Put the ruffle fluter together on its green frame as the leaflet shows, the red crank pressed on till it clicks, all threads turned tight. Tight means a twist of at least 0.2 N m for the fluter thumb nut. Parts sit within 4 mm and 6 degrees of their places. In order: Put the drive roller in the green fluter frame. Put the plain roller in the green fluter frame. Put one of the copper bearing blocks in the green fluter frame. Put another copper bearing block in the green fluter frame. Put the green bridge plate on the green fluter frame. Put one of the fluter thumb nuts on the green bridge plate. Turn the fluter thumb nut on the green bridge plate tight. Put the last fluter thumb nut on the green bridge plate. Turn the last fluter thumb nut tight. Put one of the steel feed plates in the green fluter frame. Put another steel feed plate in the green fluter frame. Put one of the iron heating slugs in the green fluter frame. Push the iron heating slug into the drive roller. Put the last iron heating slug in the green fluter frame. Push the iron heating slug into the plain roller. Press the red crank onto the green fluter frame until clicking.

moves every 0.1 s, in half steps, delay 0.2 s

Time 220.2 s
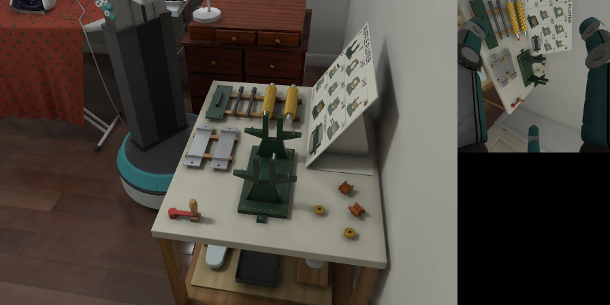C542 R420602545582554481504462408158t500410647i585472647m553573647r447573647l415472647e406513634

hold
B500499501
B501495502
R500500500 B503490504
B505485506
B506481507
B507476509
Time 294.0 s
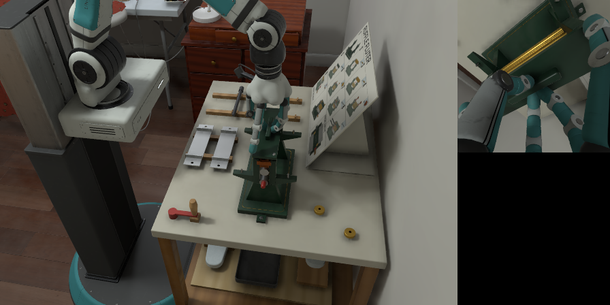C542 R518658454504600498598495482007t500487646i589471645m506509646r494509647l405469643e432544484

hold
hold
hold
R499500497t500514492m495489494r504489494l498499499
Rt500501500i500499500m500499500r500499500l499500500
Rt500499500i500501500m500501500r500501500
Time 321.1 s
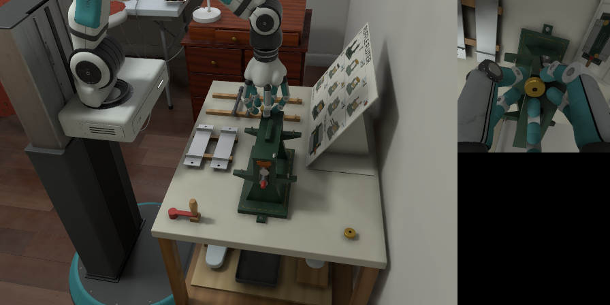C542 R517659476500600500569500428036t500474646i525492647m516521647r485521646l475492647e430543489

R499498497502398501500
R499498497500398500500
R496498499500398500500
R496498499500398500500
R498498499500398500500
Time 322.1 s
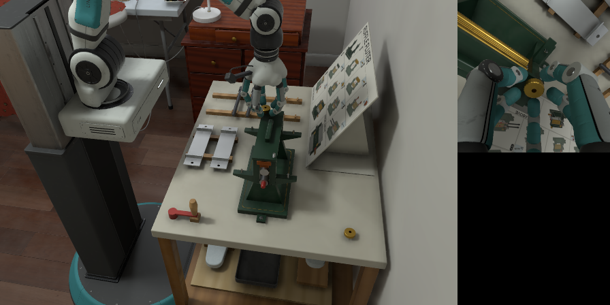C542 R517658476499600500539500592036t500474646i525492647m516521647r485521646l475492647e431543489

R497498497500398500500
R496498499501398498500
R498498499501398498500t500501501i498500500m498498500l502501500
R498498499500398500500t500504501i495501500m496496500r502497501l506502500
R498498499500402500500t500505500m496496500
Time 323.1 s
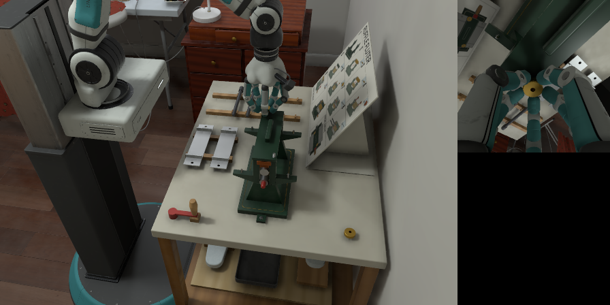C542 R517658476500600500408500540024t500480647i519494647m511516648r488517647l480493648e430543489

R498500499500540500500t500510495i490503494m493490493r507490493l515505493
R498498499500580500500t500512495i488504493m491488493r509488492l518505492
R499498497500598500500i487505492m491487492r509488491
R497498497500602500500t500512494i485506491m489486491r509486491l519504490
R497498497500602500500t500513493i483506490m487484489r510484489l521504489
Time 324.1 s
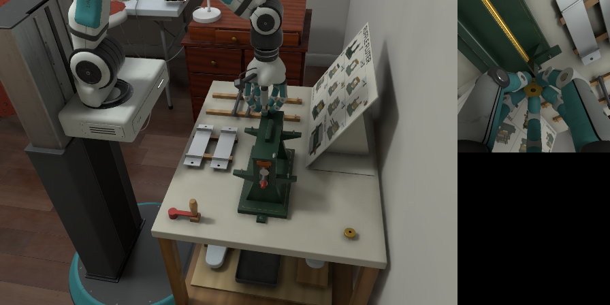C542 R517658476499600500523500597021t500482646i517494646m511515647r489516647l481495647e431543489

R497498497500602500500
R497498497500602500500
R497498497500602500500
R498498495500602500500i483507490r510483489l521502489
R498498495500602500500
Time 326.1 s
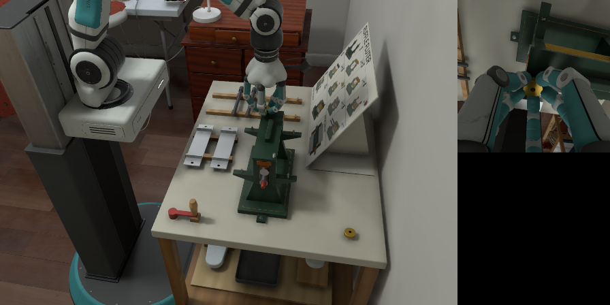C542 R517659476500600500414500449021t500481647i517495646m510514647r489515646l482494647e430543489

R496500499499536502500m500501500l500500499
R499500497500510500500t500500499i501501499m500501499r499500499l500500499
Rt500499499i501500499m501501499r499501499l499499499
R496498499t500495499i505499499m504505499r496504499l495498499
Rt500494500i506498500m504505500r496505500l494497499
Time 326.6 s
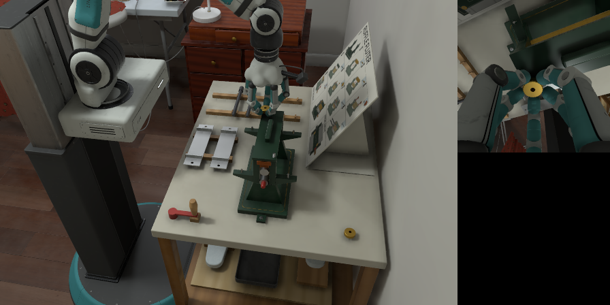C542 R517659476500600500400500493025t500479647i519494647m511516647r488517647l479494647e431543489

Rt500496500l496498499
R498498499500476500500l499500500
R499498497500434500500i501500500
R499498497500406500500t500501500
R496498499500398500500r501500500
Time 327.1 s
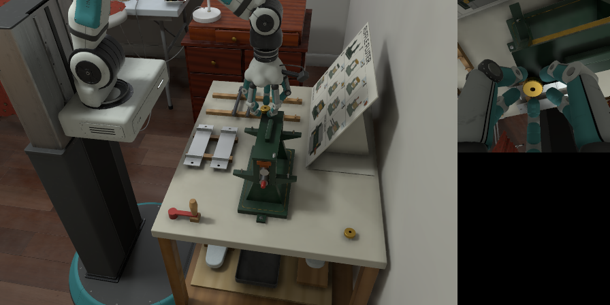C542 R517659476500600500405500469037t500473646i525492646m515521647r484522646l475492646e431543489

R496498499500398500500
R498498499500398500500
R498500499500398500500
R498500499500398500500
R496498499502398501500
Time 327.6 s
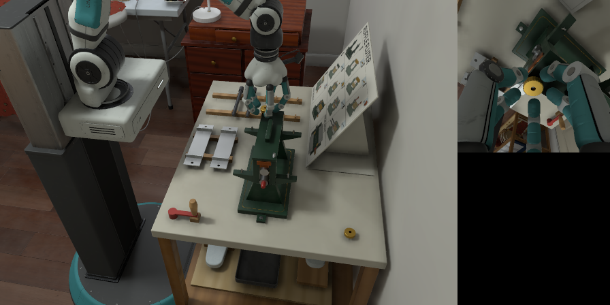C542 R517659476500600500463500407036t500474646i525492646m515521647r485522646l475492646e431543489

R497498497502398501500
R499498497500398500500
R498498499501398498500
R498498499501398498500
R496498499500398500500
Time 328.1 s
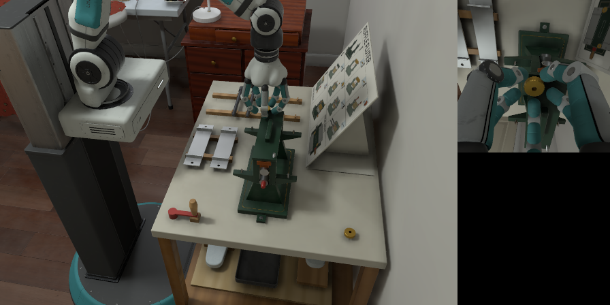C542 R517659476499600500557500418036t500474646i525492646m515521647r485522646l475492646e431543489

R496498499500398500500
R499498497500398500500
R499498497500398500500
R498498499500398500500
R498498499500398500500
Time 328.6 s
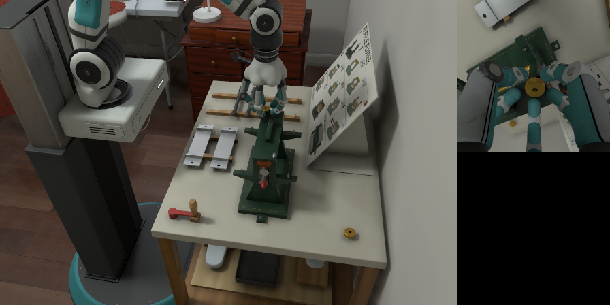C542 R517659476500600500600500503036t500474646i525492646m515521647r485522646l475492646e430543489

R496498499500398500500
R496500499500398500500
R498498499500398500500
R498498499500398500500
R496498499500398500500
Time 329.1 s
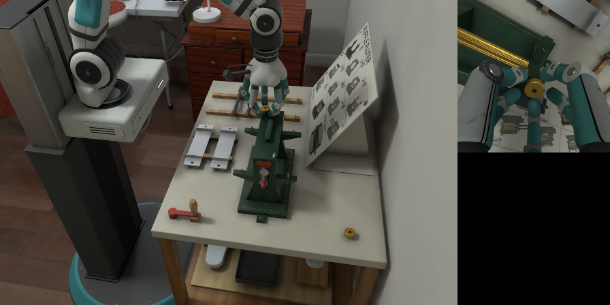C542 R517659476499600500545500590036t500474646i525492646m515521647r485522646l475492646e431543489

R496498499500398500500
R498498499500398500500
R499498497500398500500
R499498497501398498500t500502500i498500500m498497500r501498500l502500500
R496498499503398499500t500504500i496501500m497495500r502496500l504501500
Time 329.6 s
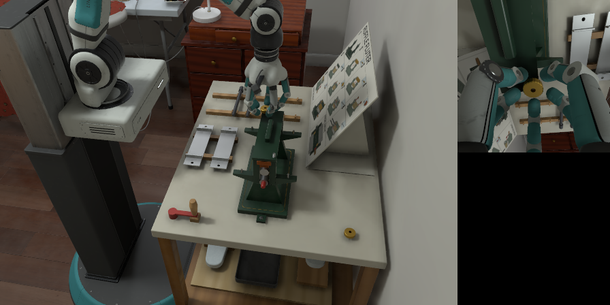C542 R517659476499600500459500591036t500474646i525492646m515521647r485522646l475492646e431543489

R496498499500408500500t500504500i496501500r502496500l504501500
R498500499500446500500t500504500i496501500m497495499r503496500l504502500
R498500499t500504500i496502500m496495499r503496500l504502500
R497498497500498500500t500504500i496502500m497496500r503496500l505501500
Rt500499500i495502500m500500499r501498500l501500500
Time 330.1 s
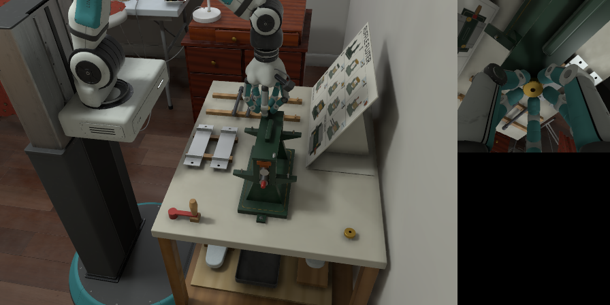C542 R517659476499600500408499540025t500479646i521493646m512516647r488517647l479493647e431543489

R498498499500510500500i495501500m500500499r500500499l500500499
R498500499500548500500t500504498i497501498m497495497r503496497l506502497
R498500499500586500500t500509496i490503494m492489494r507490494l512504494
R496498499500600500500t500512495i486505491m490486492r509486492l516505492
R496498499500602500500t500512494i484506490m489485490r510484490l518505490
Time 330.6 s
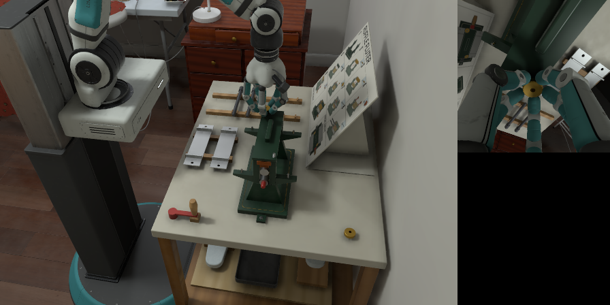C542 R517659476499600500421499561023t500480646i517494647m511515646r489517647l480494647e431543489

R499498497500602500500t500513493i483507489m488484489r511483489l519506489
R499498497500602500500i484507490
R499498497500604500500
R497498497498604499500l519505490
R497498497498602499500
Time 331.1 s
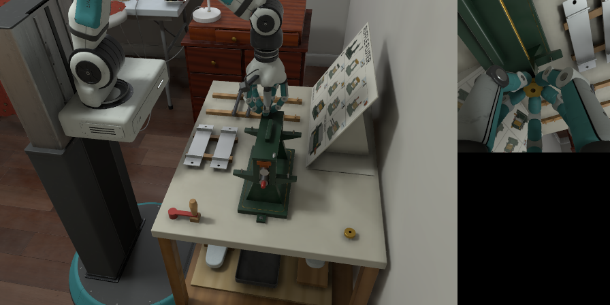C542 R517659476499600500518500598021t500482646i517494646m511514646r490516646l481495646e431543489

R497498497500602500500
R498498495500602500500
R498498495500602500500t500512494m487484489r509482490
R497498497500602500500
R497498497500602500500
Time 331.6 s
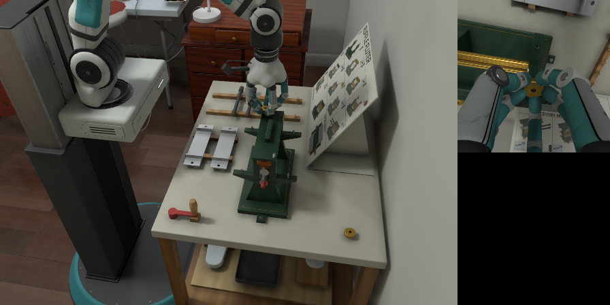C542 R517659476500600500592500540021t500482646i517494646m511514647r491516646l482495646e431543489

R498498495500602500500
R495498496500602500500
R495498496500602500500
R495498496500602500500
R495498496500602500500
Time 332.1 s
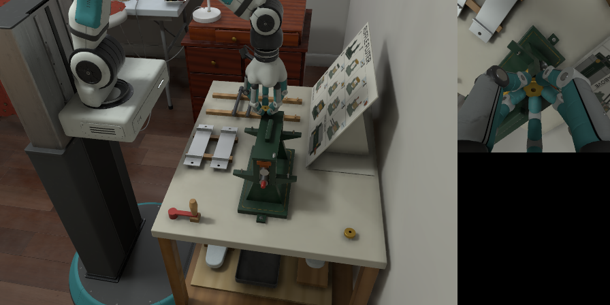C542 R517659476500600500584500446020t500481646i517494646m511514647r491516647l482494646e431543489

R495498496500602500500i484507491m486484488r508482489l517505490
R495498496500604500500
R495500496500604500500
R494500498500602500500
R494498498502602501500
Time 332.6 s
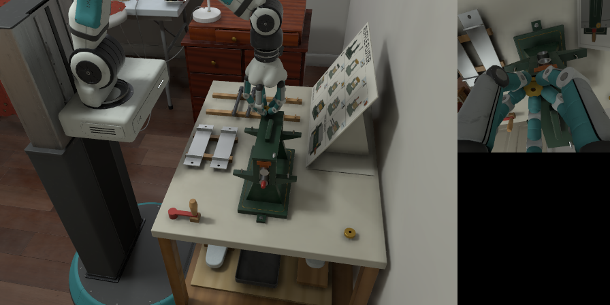C542 R517659476500600500501500400020t500481647i518494647m511513647r491515646l482494646e431543489

R496498499502602501500
R496500499499602502500t501514493m486485488r508483490l517507490
R496500499499602502500t501512494i486506492m488487490r507485491l515506491
R496500499500602500500t500505498i494503497m495494496r503494497l507502497
R496500499500600500500t500499500i501500500m501500500r501500500l500499500
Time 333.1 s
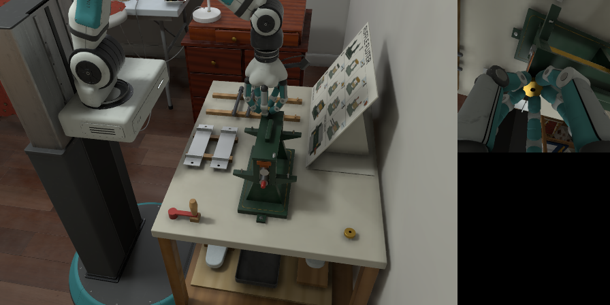C542 R517659476499600500423500436020t500481647i517494646m511513647r490515647l482494646e431543489

R496500499500572500500r500501500
R496500499500530500500t500499500i501500500m500501500l500500499
Rm500501500r499500500l500500499
Rt500498499i502500499m501502499r498501499l498499499
R499498497t500495499i506498500m504506500r495505500l494498500
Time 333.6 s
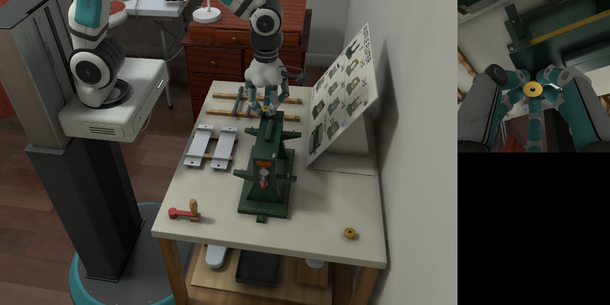C542 R516659476499600500400500493024t500478647i519493647m512514647r490517647l480493647e431543489

Rt500494499i506499500m503506500
Rt500497500i504499500r497503500l497499500
R498498499500498500500r498501500
R498498499500468500500t500501500
R496498499500426500500
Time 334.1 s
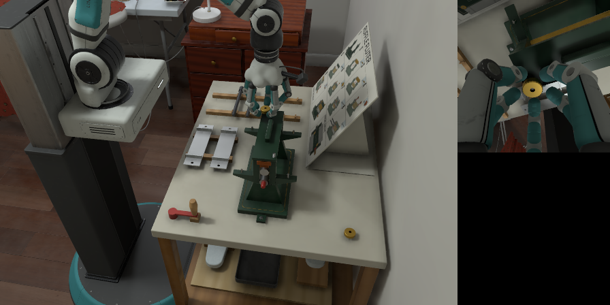C542 R517659476499600500400499492036t500473646i525492646m516520647r485521647l475491646e431543489

R496498499500404500500
R498498499501400498500
R498498499501398498500
R497498497500398500500
R497498497500398500500
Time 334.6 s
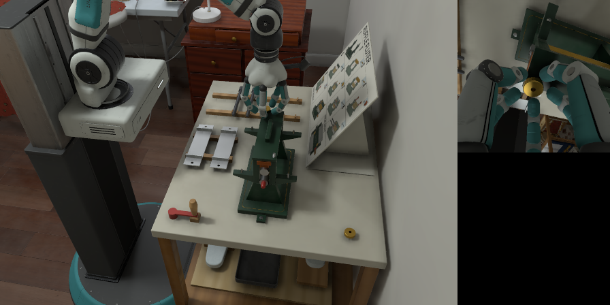C542 R517659476500600500433500426036t500474646i525492646m516521647r485521647l475491646e431543489

R498498499500398500500
R498498499500398500500
R498498499502398501500
R498500499502398501500
R497500497500398500500
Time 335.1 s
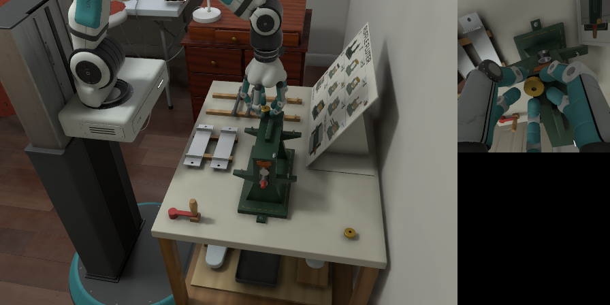C542 R517659476500600500525500403036t500474646i525492646m516521647r485521647l475491646e431543489

R497498497500398500500
R498498499500398500500
R498498499500398500500
R496498499500398500500
R496498499500398500500
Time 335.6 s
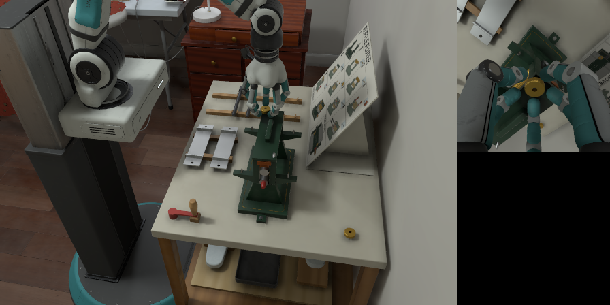C542 R517659476499600500595501468036t500474646i525492646m516521647r485521647l475491646e431543489

R498498499502398501500
R498498499502398501500
R499498497501398498500
R497498497501398498500
R496498499500398500500
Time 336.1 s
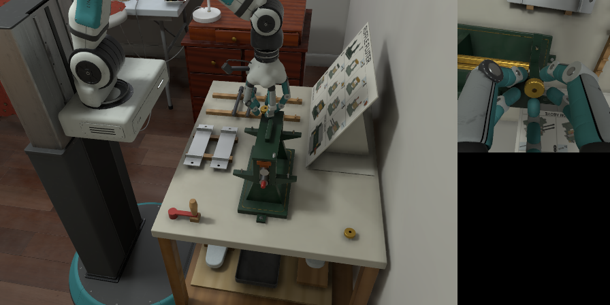C542 R517659476499600500579500561036t500474646i525492646m516521647r485521647l475491646e431543489

R498500499500398500500
R498500499500398500500
R498498499500398500500
R498498499501398498500
R496498499501398498500
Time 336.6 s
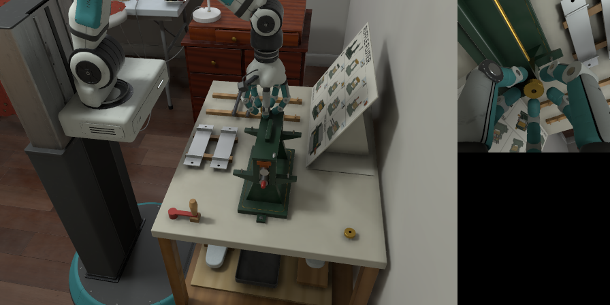C542 R517659476499600500493500600036t500474646i525492646m516521647r485521647l475491646e431543489

R496498499500398500500t500502500i498501500m498497500r502497500l502501500
R498498499500398500500t500504500i496502500m497496500r503496500l504502500
R499498497500414500500t500504500m496496500r503496500
R497498497500454500500t500504500i495501500m496496500r503496500l504501500
Rt500504500i495501500m496496500r503496500l504501500
